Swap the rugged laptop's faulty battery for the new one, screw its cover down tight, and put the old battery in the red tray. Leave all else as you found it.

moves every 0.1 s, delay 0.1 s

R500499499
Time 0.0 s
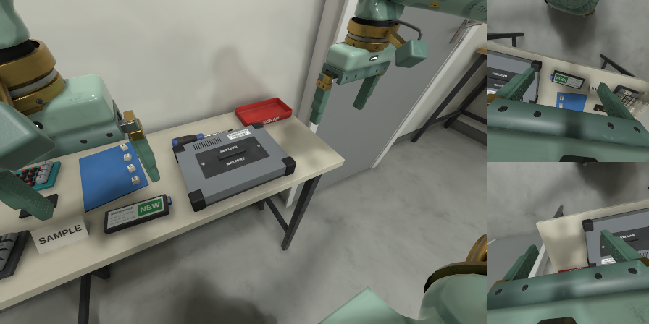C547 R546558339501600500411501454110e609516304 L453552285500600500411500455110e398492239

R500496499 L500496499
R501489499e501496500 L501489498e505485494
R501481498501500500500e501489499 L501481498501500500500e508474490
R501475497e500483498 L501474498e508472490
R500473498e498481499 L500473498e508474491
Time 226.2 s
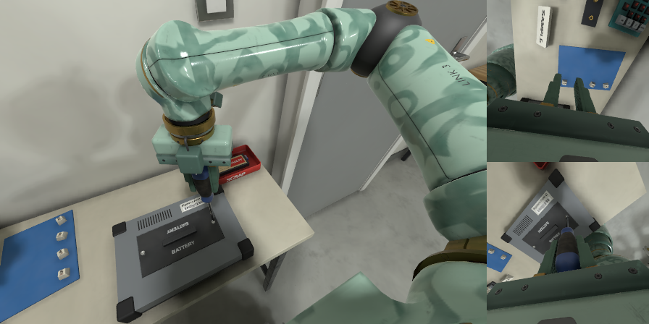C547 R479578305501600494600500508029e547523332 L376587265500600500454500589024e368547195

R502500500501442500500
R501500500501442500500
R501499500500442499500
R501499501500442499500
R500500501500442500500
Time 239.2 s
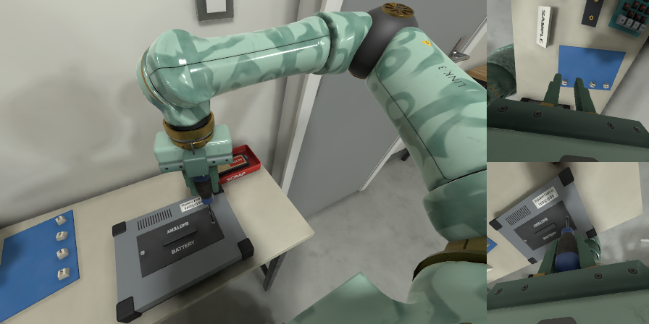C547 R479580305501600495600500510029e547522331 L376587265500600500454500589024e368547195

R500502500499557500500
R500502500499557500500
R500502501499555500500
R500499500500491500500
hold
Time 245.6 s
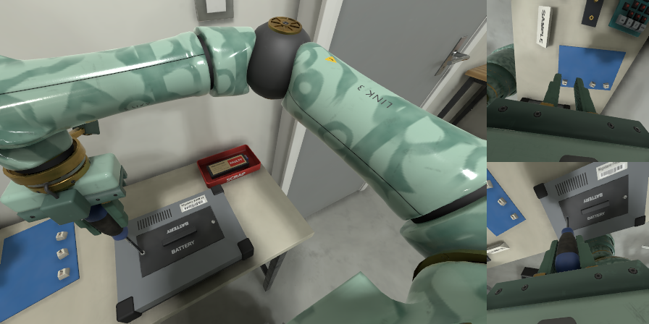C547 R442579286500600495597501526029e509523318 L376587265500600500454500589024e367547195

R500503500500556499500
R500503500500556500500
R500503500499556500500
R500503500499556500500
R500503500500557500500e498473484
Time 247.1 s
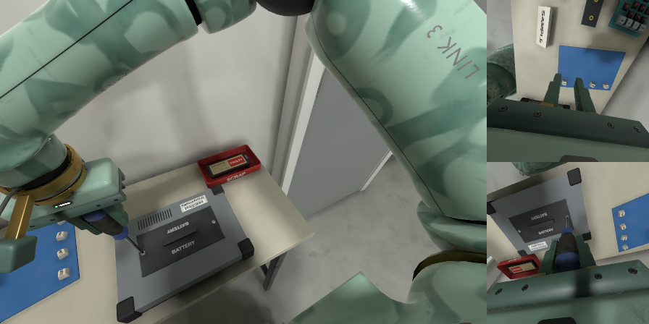C547 R442579287498600507409501458029e508498305 L376587265500600500454500589024e368547195

R500498499500447499500
R499499499501443499500
R499499499501442499500
R500500498500442499500
R501500499500442500500
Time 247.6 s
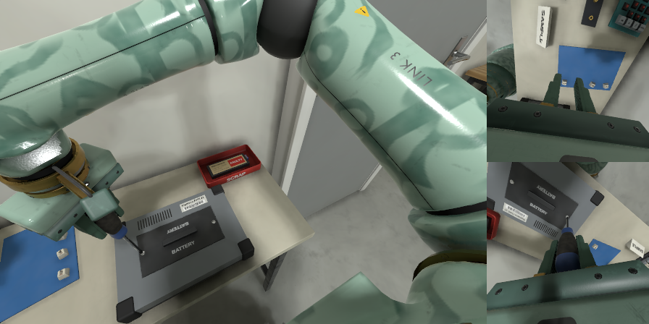C547 R442578286494600502482501402029e511511315 L376587265500600500454500589024e368547195

R501500499500442500500
R501500498501442499500
R501500498501442499500
R500500499501441500500
R501500499500441500500
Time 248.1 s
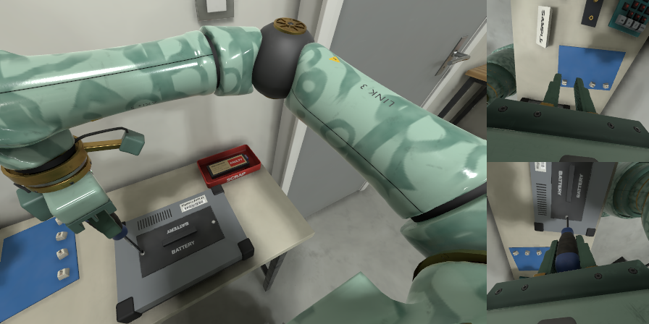C547 R442578286497600496580500440029e510526319 L376587265500600500454500589024e368547195

R502499499500442499500
R501499500501442499500
R501500500501442500500
R501500499500442500500
R501500500500442500500
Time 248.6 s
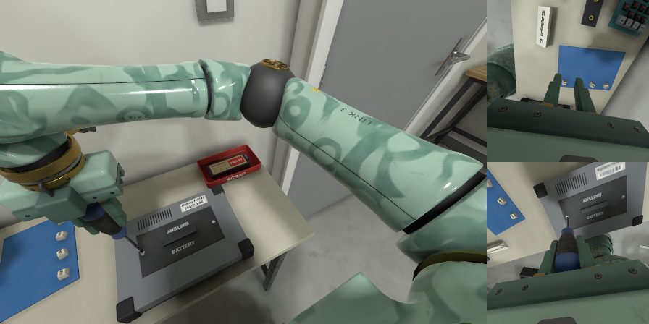C547 R443578286502600495588500547029e506537318 L376587265500600500454500589024e368547195

R501499500500442500500e494510495
R501499500501442499500e497500497
R501500500501443499500e499495499
R501500501500447500500e500496500
R500500501500467500500e501496501
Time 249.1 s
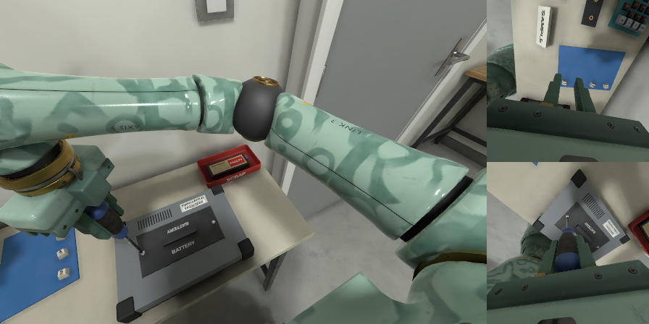C547 R443578286506600501497499600029e503540316 L376587265500600500454500589024e368547195

R500501500500488500500
R500504499
R501505499
R501504499
hold
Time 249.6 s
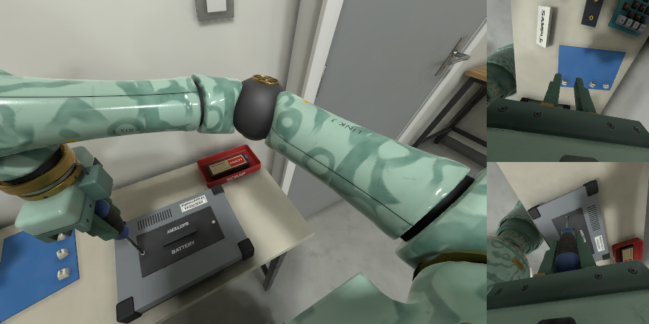C547 R443579286505600502467499595029e504540316 L376587265500600500454500589024e368547195

hold
R500503500499524500500
R500503500499548500500
R500503500500556500500
R500503499500557500500
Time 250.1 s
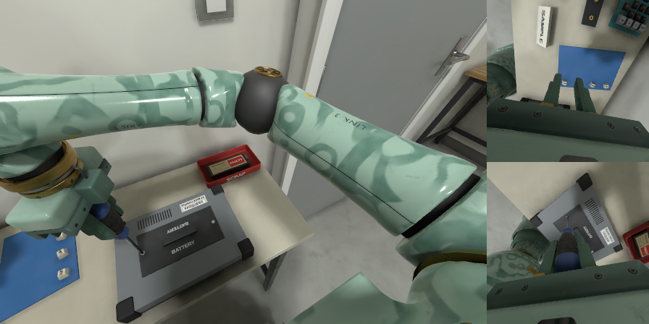C547 R443579287505600500502500600029e504537317 L376587265500600500454500589024e367547195

R501503499500557500500
R501503500500557500500
R500503500500557500500
R500503500500557500500
R500503500500557500500
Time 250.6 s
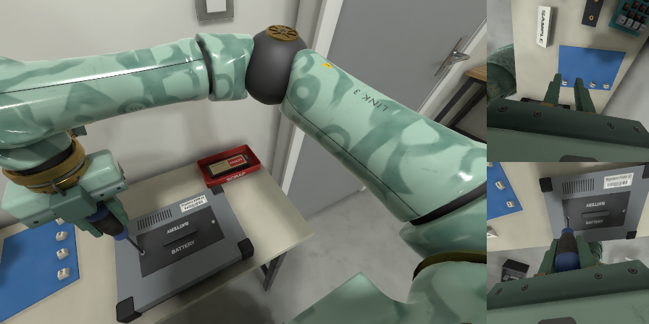C547 R443579286501600495589501546029e508525318 L376587265500600500454500589024e367547195

R500503500499557500500
R500503500499557500500
R500503500500557499500
R500503500500557499500
R500503500499557500500
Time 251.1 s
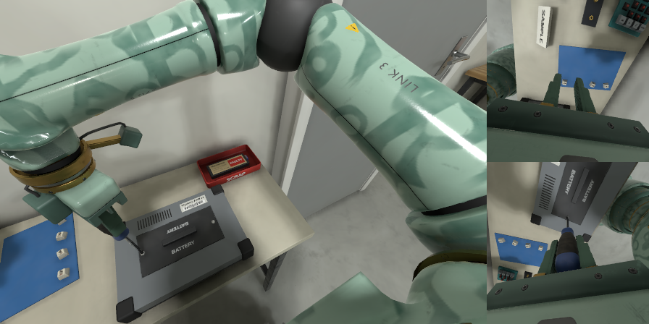C547 R442579286495600496583501444029e511513316 L376587265500600500454500589024e367547195

R501503501499557500500
R501503500499557500500e495473480
R501503500499557499500
R501503500499557499500e493481480
R501503500499557500500e493492488
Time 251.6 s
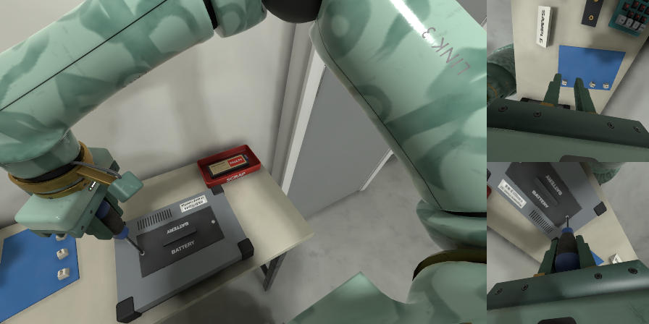C547 R442579287493600501491500400029e510498307 L376587265500600500454500589024e368547195

R501503500499557500500e494500495
R501503500499556500500e495503498
R501502500499550500500e495504499
R501499499499520500500
R501496499500486500500
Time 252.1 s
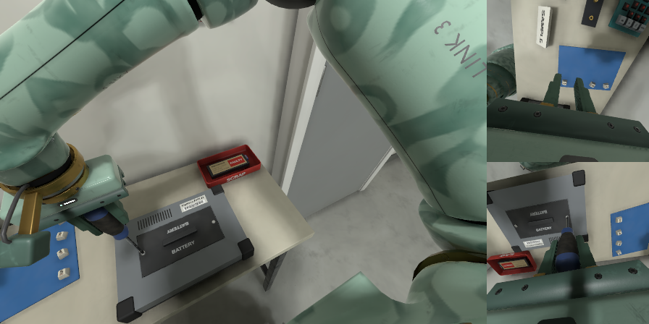C547 R442579287498600506410500456029e508496303 L376587265500600500454500589024e368547195

R500495499500462500500
R500497499500448499500
R500499499500443499500
R500500499500442499500
R500500499500442499500
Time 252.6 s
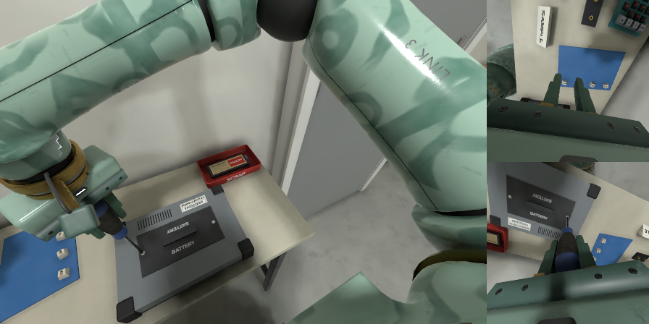C547 R442578286495600503460500408029e510506312 L376587265500600500454500589024e368547195

R500500498500442500500
R500500498501442500500
R501500499501441500500
R501500499501442500500
R501500499501442499500
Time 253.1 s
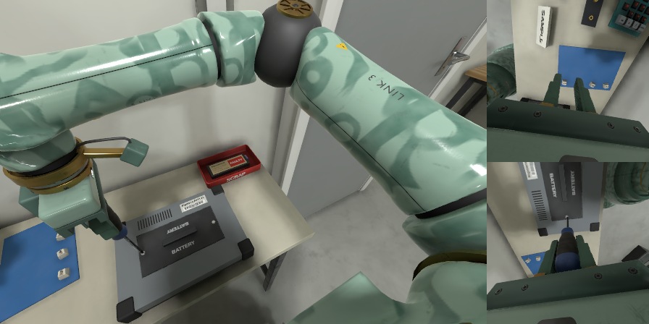C547 R442578286495600497565501424029e510522319 L376587265500600500454500589024e368547195

R501499499501442499500
R501499499500442499500
R502500499500442500500
R502500500500442500500
R501500500501442500500
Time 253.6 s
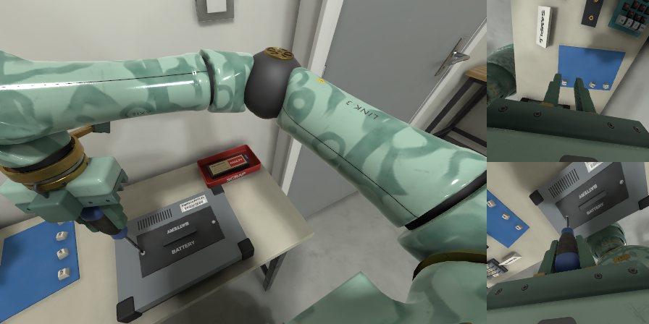C547 R443578286501600495597500525029e507534318 L376587265500600500454500589024e368547195

R501500500501442500500
R501499500501442499500
R501499500500441499500e495505496
R500500501500442500500e498498499
R500500501500446500500e498498499
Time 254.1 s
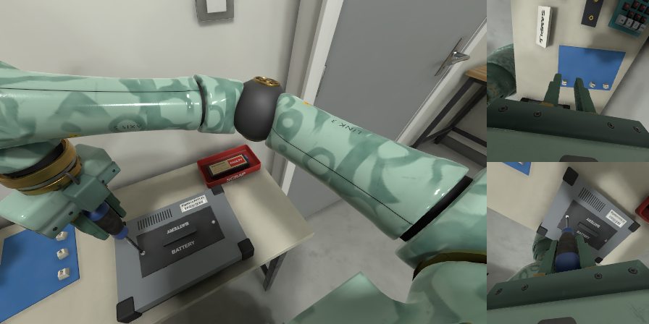C547 R443578286506600499519500598029e504541316 L376587265500600500454500589024e368547195

R501500500500467500500
R501501499500489500500e500498500
R501504500
R500505500500500500500
R500504499
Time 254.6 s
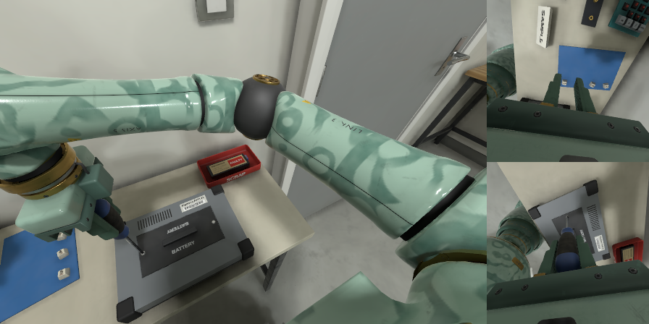C547 R443579287505600502468500595029e504540316 L376587265500600500454500589024e368547195

hold
hold
R501503500500524500500
R501503500500548501500
R501503500499556500500
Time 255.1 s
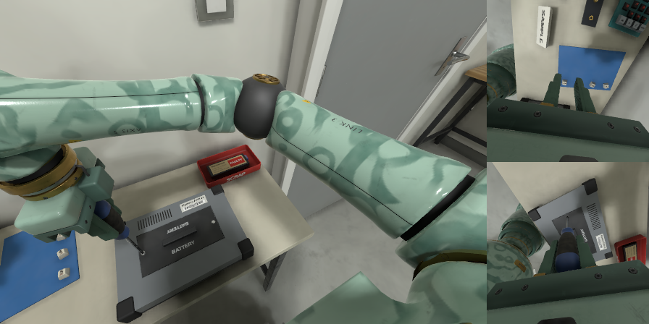C547 R443580287505600502481499598029e504539316 L376587265500600500454500589024e368547195

R501503500500557500500
R500503499500557499500
R500503499500557499500
R500503499500557499500
R501503500500556500500
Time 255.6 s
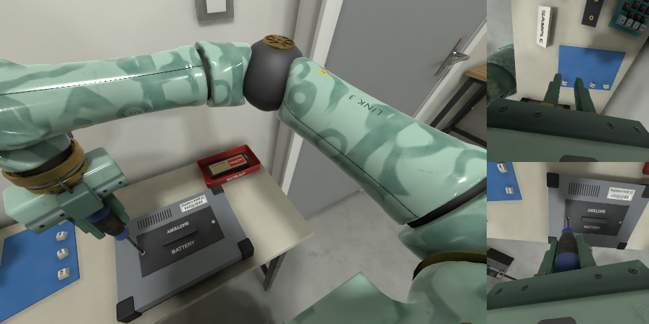C547 R443580286502600496577501564029e507527318 L376587265500600500454500589024e368547195

R501503500499557500500
R500503500499557499500
R500503500499557499500
R500503500500557499500
R500503500500557499500
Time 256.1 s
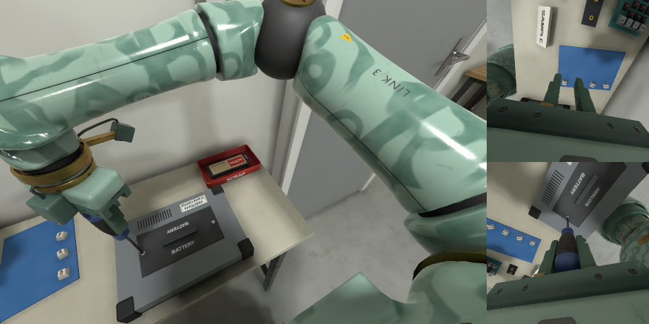C547 R442580286496600495593502463029e511516317 L376587265500600500454500589024e368547195

R501503500499557499500
R501503500499557499500
R501503500499557499500
R501503500499557499500
R501503500500556499500
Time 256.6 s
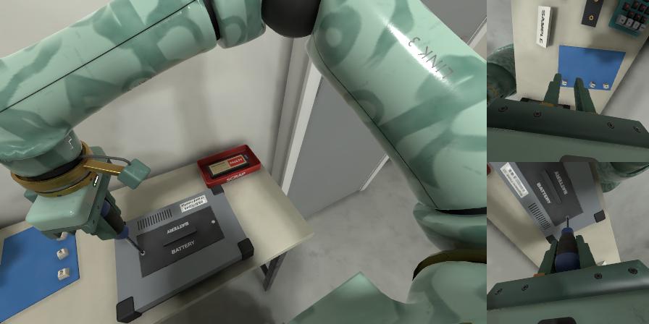C547 R442580287493600500512501401029e511502310 L376587265500600500454500589024e368547195

R501503500499557500500e492488484
R502503500499557500500e495498494
R502504500499557500500e495503498
R501503500499551500500e495506501
R501499499500520500500
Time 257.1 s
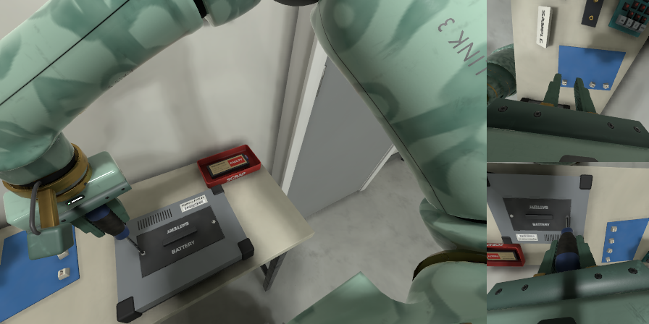C547 R442580287496600505419500442029e508496303 L376587265500600500454500589024e368547195

R501496499500485500500
R500495499500461499500
R500498499500448499500
R499500499500443499500
R500500499500442499500
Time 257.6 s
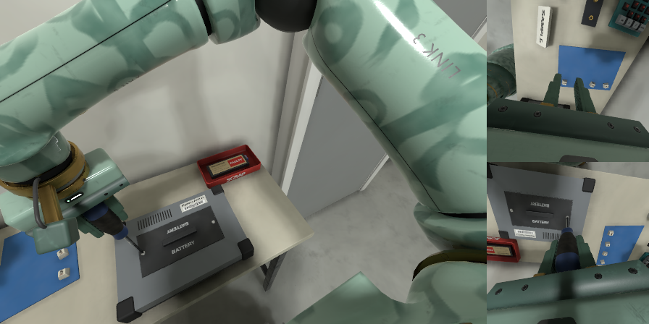C547 R442579287495600504441500419029e510503310 L376587265500600500454500589024e368547195

R500499499500442500500
R500499499501442500500
R501500498501442500500
R501500498501442499500
R501500499501442499500
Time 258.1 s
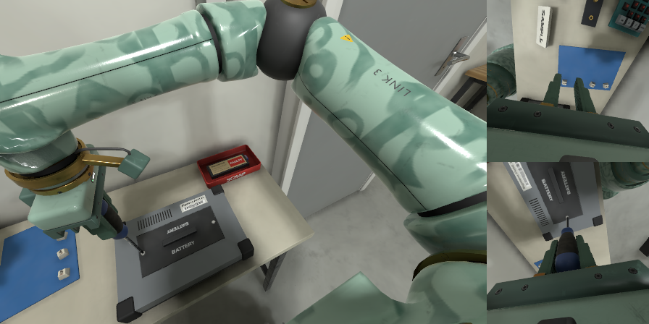C547 R442579286494600498547501412029e511519318 L376587265500600500454500589024e368547195

R501500499500442499500
R501500499500442500500
R501500499500441500500
R501499499501441500500
R502499500501442500500
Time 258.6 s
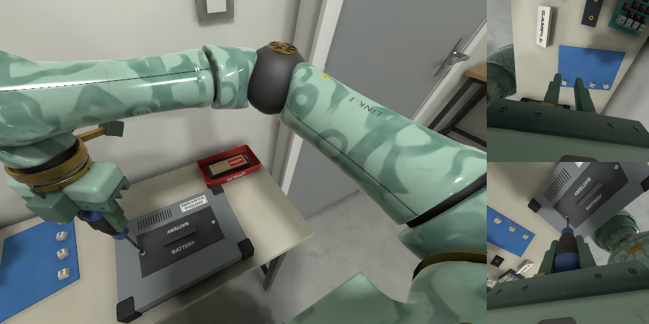C547 R443579286500600494600500504029e508532319 L376587265500600500454500589024e368547195

R502500500501442499500
R501500500501442499500
R500499501500442500500
R501499500500442500500e496508497
R501500501501442500500e498498499
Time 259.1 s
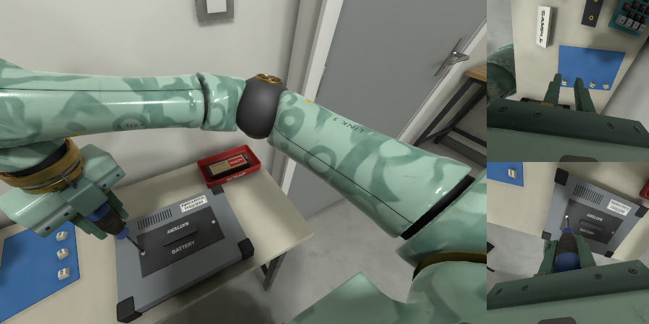C547 R443579286505600498540500592029e504541316 L376587265500600500454500589024e368547195

R500500501501446499500e499494499
R500500500500467499500
R501502499500489500500
R501504500
R500505500500500500500
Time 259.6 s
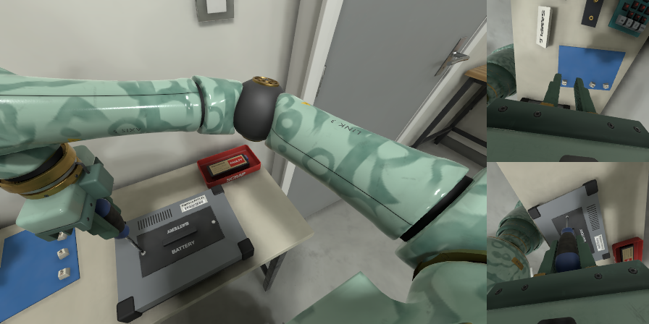C547 R443579287505600502468499595029e504541316 L376587265500600500454500589024e368547195

R500504500
hold
hold
R501504500500524500500
R501504499500548500500
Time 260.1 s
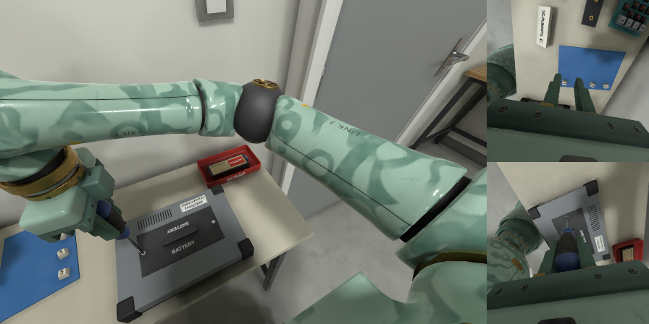C547 R443580287505600502467500595029e503542316 L376587265500600500454500589024e368547195

R501504499500556500500
R500504500499557500500
R500504500499557500500
R500504499500557499500
R500504499500557499500
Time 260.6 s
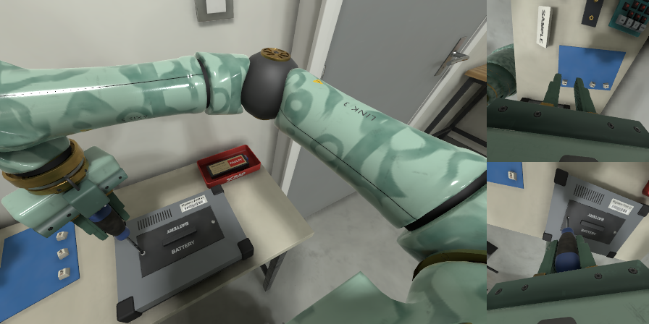C547 R443580287503600496561501579029e507531318 L376587265500600500454500589024e367547195

R500504500500557499500
R501504500499557500500
R501504500499557500500
R500504500500557499500
R500504500499557499500
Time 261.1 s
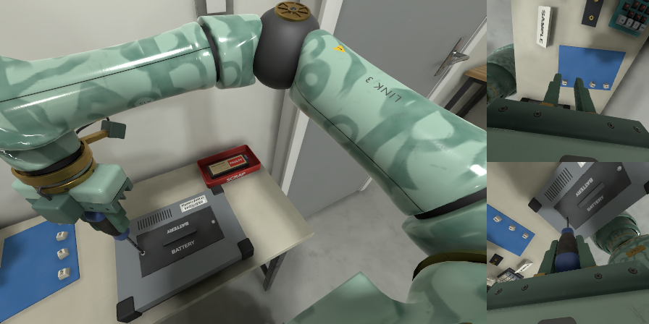C547 R442580286497600494599502484029e510519318 L376587265500600500454500589024e367547195

R500504500499556499500
R500504500499557499500
R501504500499557499500
R501504500500557499500
R501504500499557499500e493473477
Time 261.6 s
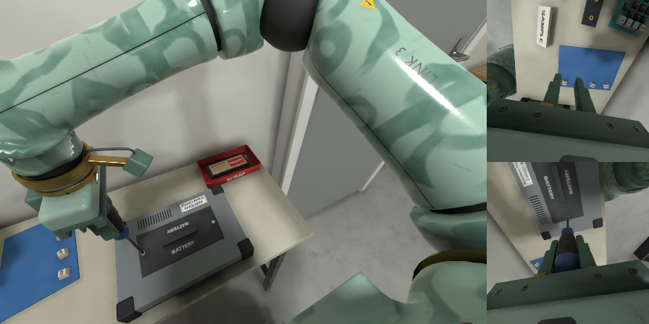C547 R442580287493600499534501406029e511506313 L376587265500600500454500589024e368547195

R501504500499557500500e493476477
R501504500499557500500e494489486
R501504500499557500500e494499494
R501504500499557500500e495503498
R502503500499551500500e497507503
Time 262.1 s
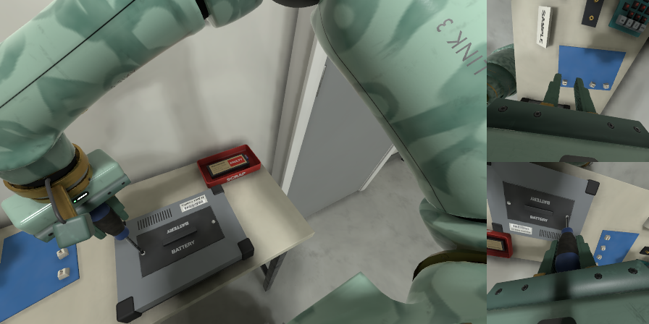C547 R442580287495600505433500426029e509496304 L376587265500600500454500589024e368547195

R501500500499520500500
R501496500499485500500
R500495499500461499500
R500498498500448499500
R499500498500443499500
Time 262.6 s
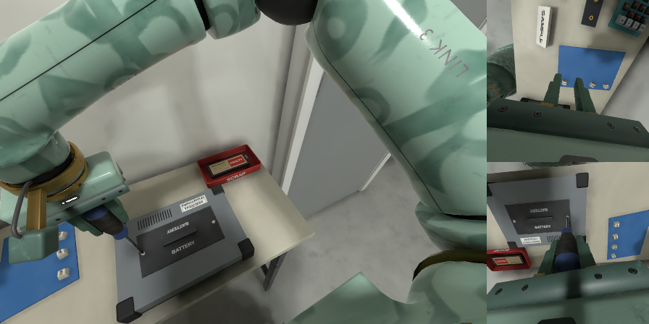C547 R442579287496600505425500434029e509501308 L376587265500600500454500589024e368547195

R500500499500442500500
R500499499500442500500
R500499499501442499500
R500500498501442499500
R501500498501442500500
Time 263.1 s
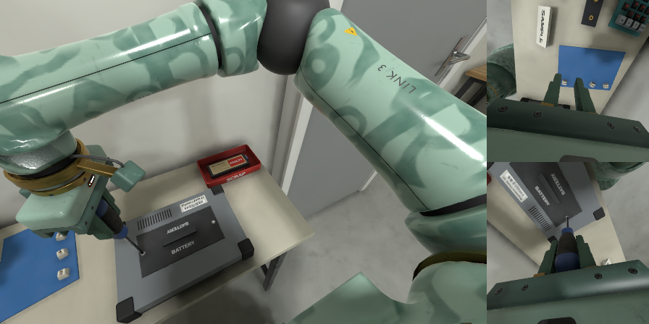C547 R442578286494600499526500403029e511517317 L376587265500600500454500589024e368547195

R501500499500442500500
R501500499500441499500
R501500499501441499500
R501500499501442500500
R502500499500442500500
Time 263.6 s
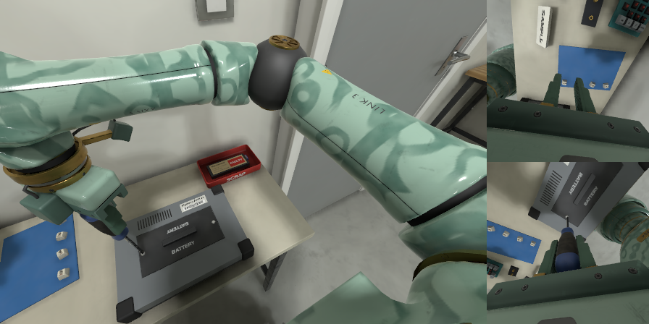C547 R442579286499600495598500482029e509530319 L376587265500600500454500589024e368547195

R502500500500442500500
R502500500501442500500
R501499500501442499500
R501499500501442499500
R501500500500442500500e495506496
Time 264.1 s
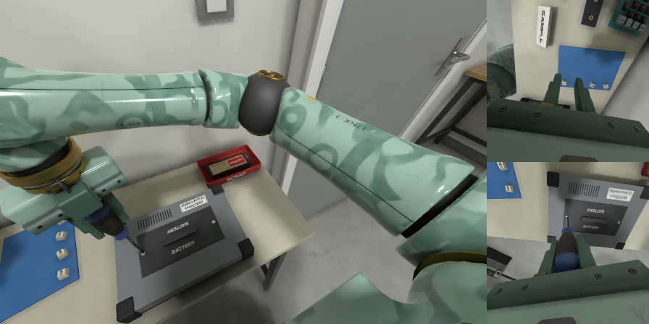C547 R443579286504600497560500580029e505540317 L376587265500600500454500589024e368547195

R501500501500442500500e499498499
R501499501501446500500e499495500
R500500500501467500500
R500502500500489500500
R500504500
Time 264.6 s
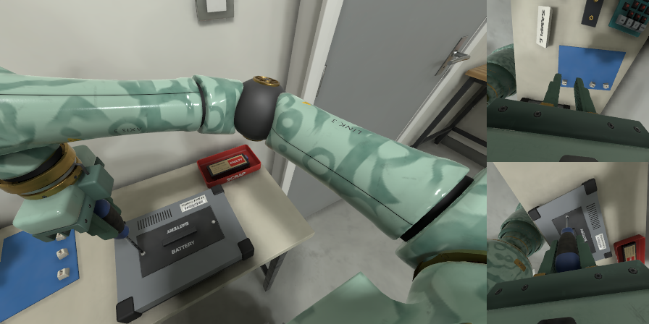C547 R443579287505600503469499595029e504541316 L377587265500600500454500589024e368547195

R501505500
R500504500500500500500
R500504500
hold
hold
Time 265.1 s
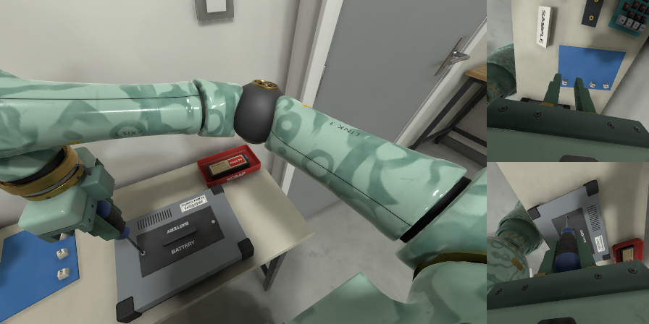C547 R443580287505600502467500595029e503542316 L376587265500600500454500589024e368547195

R501504499500524500500
R501504499500548500500
R501503499499556500500
R501503500499557500500
R500503499500557499500
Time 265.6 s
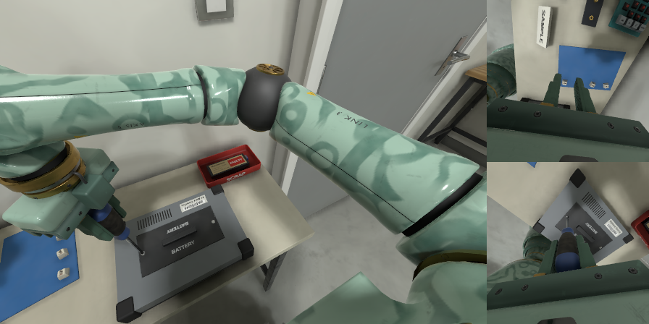C547 R443580286504600499523500597029e505536317 L376587265500600500454500589024e367547195

R500503499500557499500
R500504499500557499500
R501504500499557500500
R501504500499557500500
R500504500499557499500
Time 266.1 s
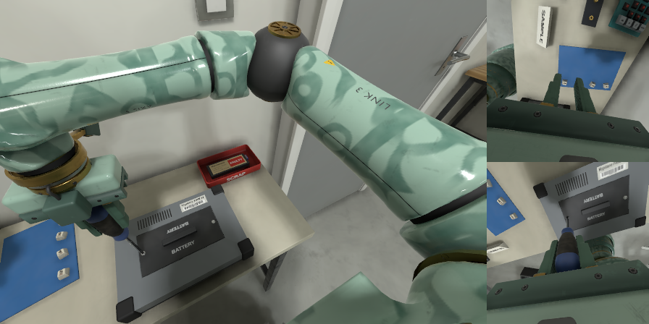C547 R443580286500600495596502526029e509524318 L376587265500600500454500589024e367547195

R500504500499557499500
R500504500500556499500
R500504500499556499500
R500504500499557499500
R501504500499557499500
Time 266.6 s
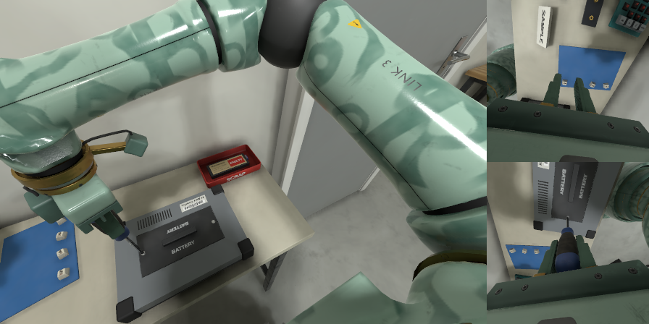C547 R442580286494600496570501428029e511512316 L376587265500600500454500589024e367547195

R501504500499557499500
R501504500499557499500
R501504500499557499500
R502504500499557500500e494483482
R502504500499557500500e494494490
